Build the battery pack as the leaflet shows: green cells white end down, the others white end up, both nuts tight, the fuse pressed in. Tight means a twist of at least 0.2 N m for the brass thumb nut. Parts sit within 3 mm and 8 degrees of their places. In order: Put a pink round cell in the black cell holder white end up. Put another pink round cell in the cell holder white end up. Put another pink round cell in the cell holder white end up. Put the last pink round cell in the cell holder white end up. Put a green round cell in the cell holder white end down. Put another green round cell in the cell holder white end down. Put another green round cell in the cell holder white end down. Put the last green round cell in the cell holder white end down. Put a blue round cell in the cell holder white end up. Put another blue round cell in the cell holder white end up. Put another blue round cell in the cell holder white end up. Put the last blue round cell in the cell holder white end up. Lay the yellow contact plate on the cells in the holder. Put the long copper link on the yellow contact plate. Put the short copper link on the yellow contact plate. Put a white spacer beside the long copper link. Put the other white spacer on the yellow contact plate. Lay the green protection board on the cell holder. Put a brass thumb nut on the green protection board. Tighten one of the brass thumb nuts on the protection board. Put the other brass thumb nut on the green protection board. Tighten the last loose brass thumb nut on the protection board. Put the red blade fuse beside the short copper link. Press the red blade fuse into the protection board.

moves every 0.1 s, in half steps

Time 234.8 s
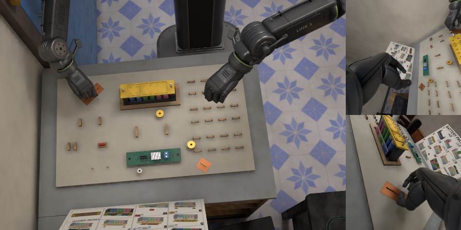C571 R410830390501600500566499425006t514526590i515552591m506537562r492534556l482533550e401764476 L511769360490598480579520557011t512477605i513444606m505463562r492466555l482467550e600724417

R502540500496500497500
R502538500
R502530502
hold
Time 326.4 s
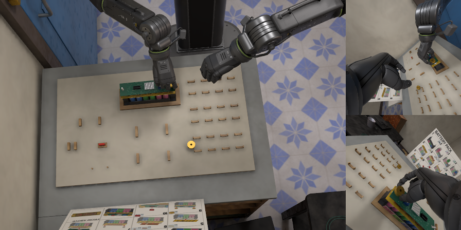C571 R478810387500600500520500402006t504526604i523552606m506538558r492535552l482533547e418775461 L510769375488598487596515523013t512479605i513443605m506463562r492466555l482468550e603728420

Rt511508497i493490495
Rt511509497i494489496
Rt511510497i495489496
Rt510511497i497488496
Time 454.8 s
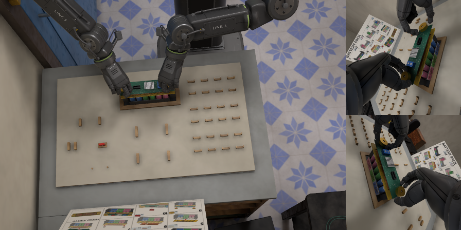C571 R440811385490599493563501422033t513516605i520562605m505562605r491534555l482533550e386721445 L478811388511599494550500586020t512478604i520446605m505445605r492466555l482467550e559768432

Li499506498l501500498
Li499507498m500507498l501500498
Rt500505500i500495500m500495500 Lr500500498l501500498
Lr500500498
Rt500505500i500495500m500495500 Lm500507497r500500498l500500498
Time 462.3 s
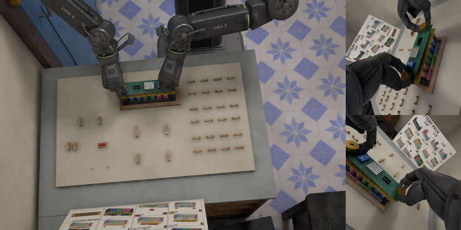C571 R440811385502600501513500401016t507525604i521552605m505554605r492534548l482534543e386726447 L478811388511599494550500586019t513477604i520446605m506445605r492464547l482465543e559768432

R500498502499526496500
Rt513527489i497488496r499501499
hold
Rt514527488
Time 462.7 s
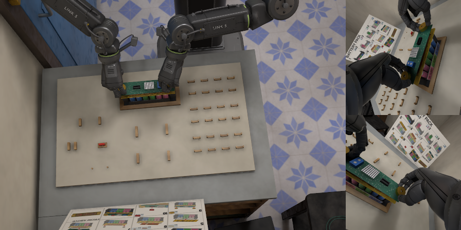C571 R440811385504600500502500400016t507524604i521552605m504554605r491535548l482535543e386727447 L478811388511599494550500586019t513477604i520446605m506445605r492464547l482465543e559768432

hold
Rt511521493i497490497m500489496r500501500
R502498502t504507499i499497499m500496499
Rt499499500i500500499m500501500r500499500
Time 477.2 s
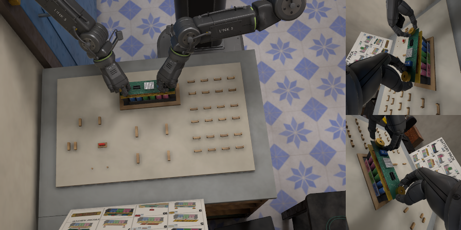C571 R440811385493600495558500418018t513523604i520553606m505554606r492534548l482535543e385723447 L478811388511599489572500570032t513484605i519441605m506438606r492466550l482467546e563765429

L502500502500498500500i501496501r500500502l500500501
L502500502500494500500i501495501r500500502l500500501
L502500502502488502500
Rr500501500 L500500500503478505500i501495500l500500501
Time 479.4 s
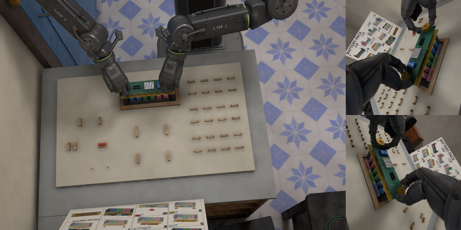C571 R440811385493600495558499418018t512523604i520553606m505554606r492536547l482535543e385723447 L478811387508600496546500589021t513479605i520446605m505446606r492466555l482467550e559768433

Lt501483496i499505498m499508497r500500498l500500498
Lt501482495i499507498m500509497l501500498
L502498502498504500500t501485496r500500497l501500498
L502498502498512498500t500489497i499505498m500507497l501500498
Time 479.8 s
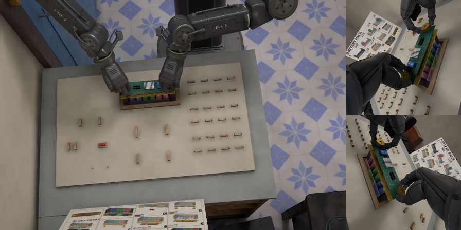C571 R440811385493600495558499418018t512523604i520553606m505555606r492536547l482535543e385723447 L478811387508600496547500588018t513477605i520446605m505446606r492466553l483467548e559768433

L504498503497524495500r500500498
L504498503497536495500r500500498l500500498
L504498503495546493500r500500498l500500498
L503498505493552493500
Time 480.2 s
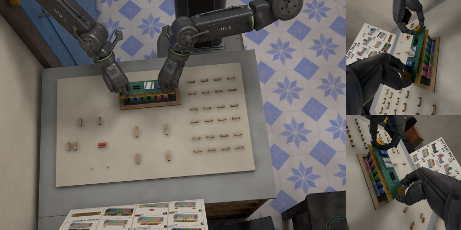C571 R440811385493600495558499418018t512523604i520553606m505554606r492536547l482535543e385723447 L479811387510599492562500579018t514477605i520445605m505447605r492466551l483467546e562767431

L503496505493556493500t498489497i499507499m500506498r500500498l500500498
L503496505491558494500
L503498505493544497500t497487496i499509498m500506498
L501498504496526499500t497486496i499511497m500506497r499499499l500499499
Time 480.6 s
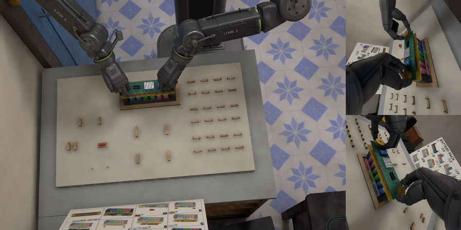C571 R440811385493600495558500418018t512523604i520553606m505554605r492536547l482535543e385723447 L479811387510598484583500555018t516476604i519444606m505448606r492466549l482467544e566763427

L502498502500498500500t496485495m500506497
hold
Lr500499499l500499499
hold
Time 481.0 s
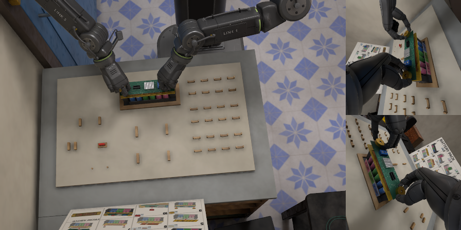C571 R440811385493600495558499418018t512523604i520553606m505554605r492536547l482535543e385723447 L479811387511598484582500557017t515476604i520444606m505448605r491465548l482466543e566763428

Lt495486495r500499499
Lt495488496i499510497
Lt498495499i500504499m500502499
Lt501500500i500499500m500499500
Lt500501500
Lt500501500i500498500m500498500
Lt499502500i500498500m500498500
Lt499504500i500495500m500495500r500501501l500500501
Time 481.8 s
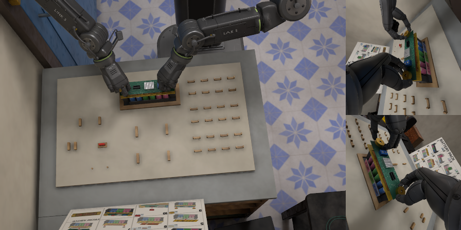C571 R440811385493600495558499418018t512523604i520553606m505554605r492536547l482535543e385723447 L479811387511598484582500557023t516479604i520442606m504445606r492465547l482465543e566763428

Lt498506500i500495500m500490500r500501504l500500502
Lt498504500m501492499r500501503l500501503
Lt498502500m501496500r500501506l501502505
Li500497500l500501503
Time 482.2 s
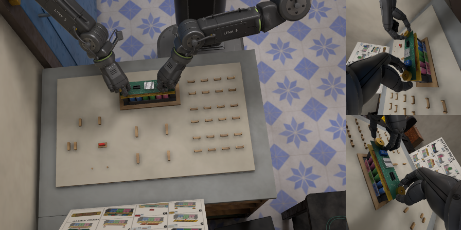C571 R440811385493600495558499418018t512523604i520553606m505554605r492536547l482535543e385723447 L479811387511598484582500557033t514484604i520440606m505437605r492466552l482467547e566763428

Lt499500500m500501500l500500503
Li500496500r500500502l500500501
Ll501501502
Li501496500l500500501
Ll500500501
Li501496500
Le500490490
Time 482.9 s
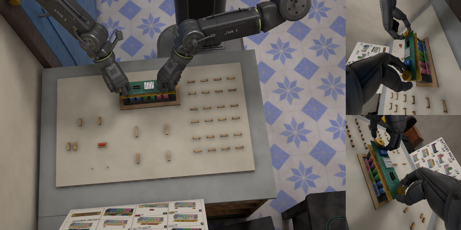C571 R440811385493600495558499418018t512523604i520553606m505554605r492536547l482535543e385723447 L479811387511598484582500557032t513484604i520439605m505438605r492467555l482467550e566763428

L499498504i501495500e504464468
Le504438448
Le500420437
Le492410435
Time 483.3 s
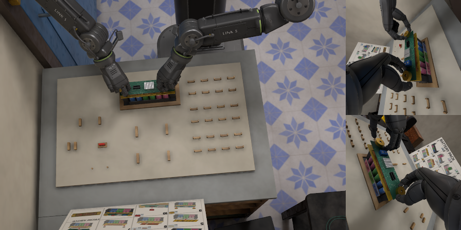C571 R440811385493600495558500418018t512523604i520553606m505554605r492536547l482535543e385723447 L479811387511598484582501557032t513484604i519439605m505438605r492467555l482467550e567756421

Li501494501e485404438
Le479412449
L502500502i502494501
Li502494501
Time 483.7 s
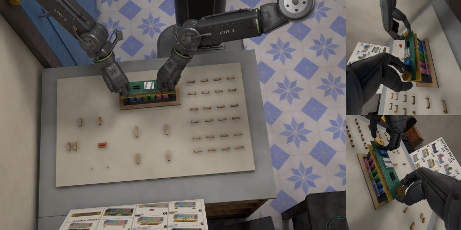C571 R440811385493600495558499418018t512523604i520553606m505554605r492536547l482535543e385723447 L479811387510598484582501557033t513484604i520439605m505438605r492467555l482467550e565742413

hold
Li501494501
L500500502i501494501
hold
L500500502500498500500
L500500502502492500500
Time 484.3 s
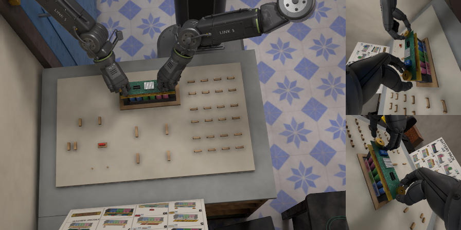C571 R440811385493600495558499418018t512523604i520553606m505554605r492536547l482535543e385723447 L479811387510598484582500558033t513484604i520438606m505438605r492467555l482467550e564741412

L500500500504482503500i501494500
L500500500505464505500e488516508
L500500500509446508500
L498500500510424512500
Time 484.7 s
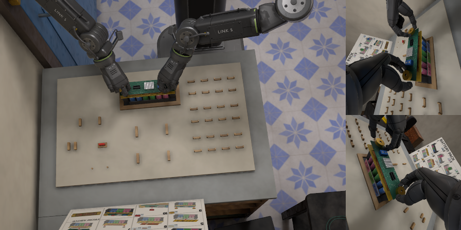C571 R440811385493600495558499418018t512523604i520553606m505554605r492536547l482535543e385723447 L479811387510599489571500571034t513484604i520436606m505438605r492467555l482467550e563743413

L500500500511408516500e467546524
L502500500509408518500i499503500
L504498501507414518500i499505500
L504498501503424515500e466528520
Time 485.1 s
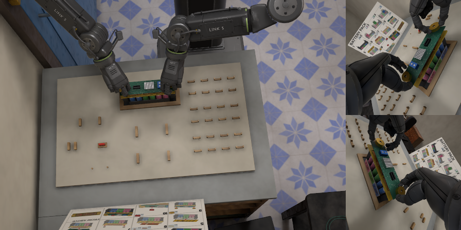C571 R440811385494600495558499418018t512523604i520553606m505554605r492536547l482535543e385723447 L479811387505600498534500594035t513484604i520434606m505438605r492467555l482467550e558751417

L504498503502432513500e459480492
L501500506500432512500e441430466
L501500506498436512500e429404458
L504498503498452508500e443426471
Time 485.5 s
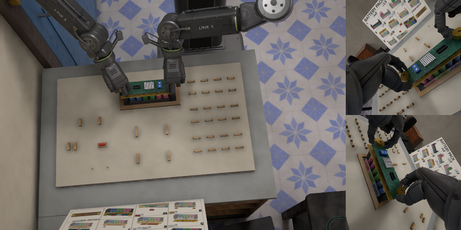C571 R440811385493600495558499418018t512523604i520553606m505554605r492536547l482535543e385723447 L478811388496600500490500599033t513484604i520437606m505438605r492467555l482467550e550744414

hold
hold
hold
hold
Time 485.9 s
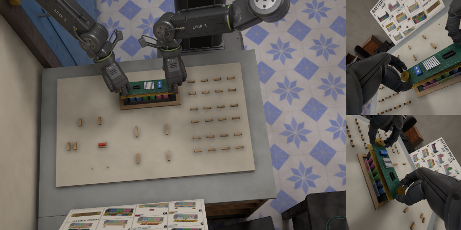C571 R440811385493600495558499418018t512523604i520553606m505554605r492536547l482535543e385723447 L479811387494600499478500598033t513484604i520437606m505438605r492467555l482467550e547739412

hold
hold
L504498503
hold
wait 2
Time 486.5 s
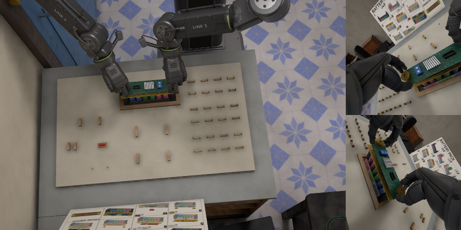C571 R440811385493600495558499418018t512523604i520553606m505554605r492536547l482535543e385723447 L479811387494600499479499598033t513484604i520437606m505438605r492467555l482467550e547738412

Lt500498500i500504500m500503500
Lt500496500i500506500m500505500
Lt500496500i500506500m500505500
Lt500496500i500507500m500505500
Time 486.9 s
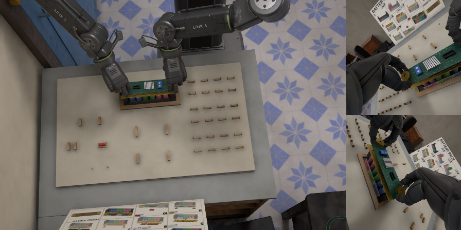C571 R440811385493600495558499418018t512523604i520553606m505554605r492536547l482535543e385723447 L479811387494600499479499598026t513481604i520442606m505442605r492467555l482467550e547738412

Lt500496500i500507500m500505500
Lt499496500i500507500m500505500
Lt499500500i500501499m500503500
Lt501489497i499508497m500504498
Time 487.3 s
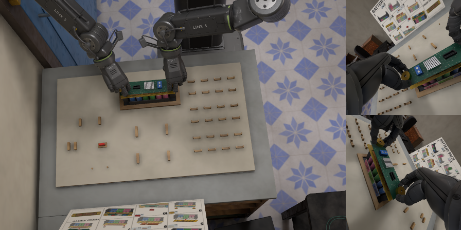C571 R440811385493600495558500418018t512523604i520553606m505554605r492536547l482535543e385723447 L479811387494600499479499598020t513479605i521446606m505446606r492467555l482467550e547738412

Lt502478492i498513495m500509495r500500498l501500498
Lt503475491i497515495m499511495
Lt502481494i497513496m499509496r500500497
L502498502500508498500l501500498
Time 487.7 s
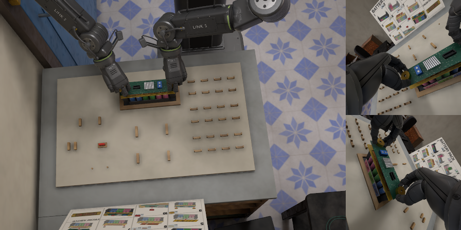C571 R440811385493600495558499418018t512523604i520553606m505554605r492536547l482535543e385723447 L479811387494600499479499598017t512477604i520446606m504447605r492467553l482467548e547738412

L502498502501516496500r500500498e512510502
L502498502501528494500t503481494r500500498l500500498e526522505
L502498502501538494500e533530508
L502498502500544492500t503478492i498515495m500509496r500500498l500500498e537534511
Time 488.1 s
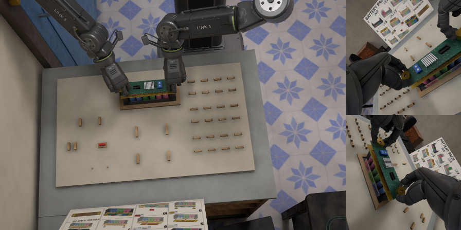C571 R440811385493600495558500418018t512523604i520553606m505554605r492536547l482535543e385723447 L479811387497600501492499600017t514477604i520446606m504447605r492467551l482467546e550741413

L501498504500548492500t502476491i498517494m500510496r500500498e537532511
L501498504498548491500t501473489i498518493m500510495l500499498e533526510
L501498504498550491500t499474489r500499498
L499498504496550491500m501510495
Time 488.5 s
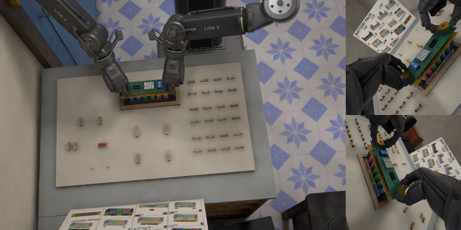C571 R440811385493600495558499418018t512523604i520553606m505554605r492536547l482535543e385723447 L479811387503600500522499597015t518475604i521446606m503448604r492466548l482466544e556745414

L499498504496550491500t497475489l500499499e521494496
L499498504496548491500
L499498504495546493500t494476490i497519493r499499499
L499498506497538493500
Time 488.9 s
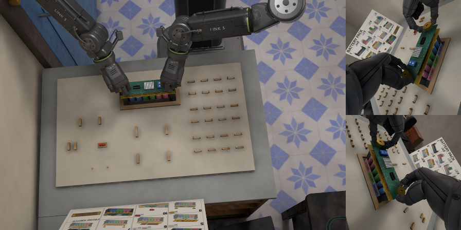C571 R440811385493600495558500418018t512523604i520553606m505554605r492536547l482535543e385723447 L479811387508600496547500588014t520474603i522446606m504449604r492466547l482465543e559744413

L499498506497530495500t492476490
Rt500512497i498491497 L497498506498522498500
L497498506498520498500t490476490r500499500
L502498502500496500500
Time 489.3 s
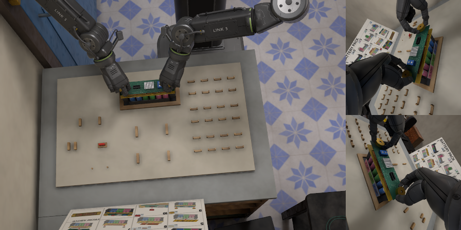C571 R440811385493600495558500418018t512522604i520552606m505554605r492536547l482535543e385723447 L479811387509599494557500582014t520474604i523446606m504450605r491465547l482465543e561742413

Lt488476489
hold
hold
hold
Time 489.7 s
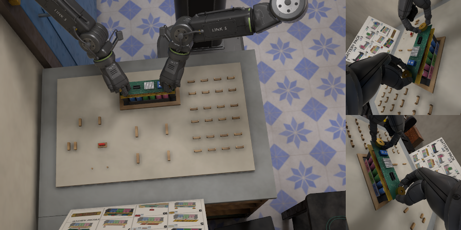C571 R440811385493600495558499418018t512522604i520552606m505554605r492536547l482535543e385723447 L479811387509599494553500585014t519475604i523446606m504449605r491464547l482465543e560743413

L499498504500500500500t495487496i496510497m501505498
Lt500499500i500501500m500501500
Lt500501500i500499500m500499500
Lt500501500i501499500m500498500
Lt499502500i500498500m500497500
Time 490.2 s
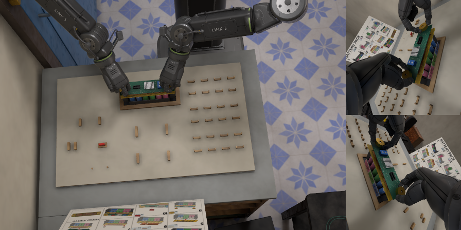C571 R440811385493600495558500418018t512522604i520552606m505554605r492536547l482535543e385723447 L479811387509599494553500585019t520477604i523444606m503447605r491464547l482465543e560743413

Lt499502500i500498500m500497500
L502500502t497508500i499492499m501492499r500501502l500501502
Lt495506500i498494499m501491499r500501505l500502504
Lt495504500m502493500r500501505l500501503
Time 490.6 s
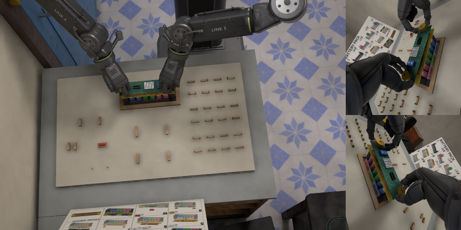C571 R440811385493600495558499418018t512523604i520552606m505554605r492536547l482535543e385723447 L479811387509599495553500585032t516483604i522438605m504438604r491466550l482467546e560743413

Li498499500m501498501r500500503
Lt498500501i499500500r500500502l501500501
Lr500500502
Lt499500500l500500501
Lt499500500r500500502l500500501
Ll500500501
Ll500500501
Rt500511497i499493498m500495498 Ll500500501
Rt500504499i499497499m500498499 Ll500500501
Rt500499500i500501500m500501500
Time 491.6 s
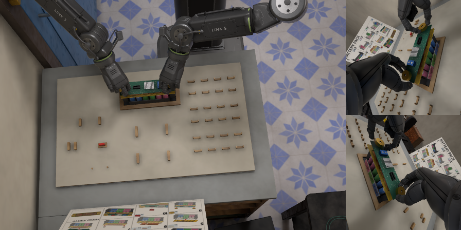C571 R440811385493600495558499418018t512523604i520553606m505554605r492536547l482535543e385723447 L479811387509599495553500585033t513483605i520437605m505438606r492466555l482467549e560743413

Ri500501500m500501500 Ll501500501
Rt500498500i500501500m500501500
Rt500497500i500502500m500502500
Rt500495500i500506500m500505500r500500501l500500501
Rt500495500i499509499m500506500r500500503l500498502
Rt500497500i500506499r500499503l501497503
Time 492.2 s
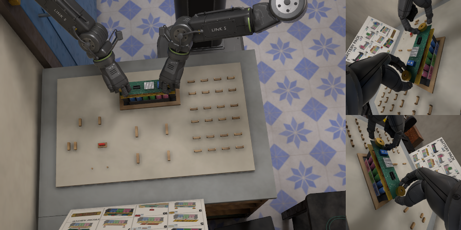C571 R440811385493600495558500418028t512518604i520558606m505559606r492536548l481535543e385723447 L479811387509599495553500585033t513483605i520437605m505438606r492466555l482467550e560743413

Rr500498505l500499503
Rr500499504l500500502 L502496502
R504488503i500499500l500500502 L502484502
R504476503r500500502 L504470503
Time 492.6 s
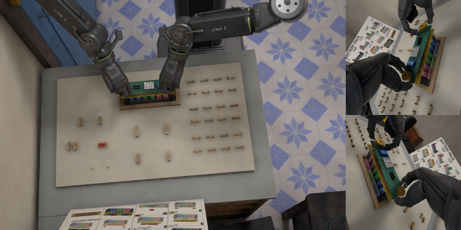C571 R440811385493600495558500418034t512516604i520563605m505563606r492534553l481534546e385723447 L479811387509599495553500585033t513483605i520437605m505438606r492466555l482467550e560743413

R502456502r500500502 L513458505495510503500
R504440503l500500501 L527450505491520506500e549466487
R504430503l500500501 L547456509486536511500
R506430503l500500501 L565468511483546515500
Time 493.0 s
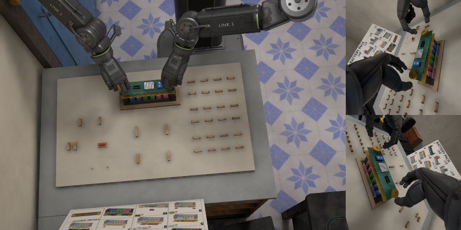C571 R440804385493600495558499418034t512516604i520562605m505563606r492534555l482533548e384719450 L481805388506599491558504581033t513483605i520437605m505438606r492466555l482467550e568738411

Rl501500502 L571484512484548517500
R504482503 L569496511487544516500
L551508510489532512500
L533518506494520509500
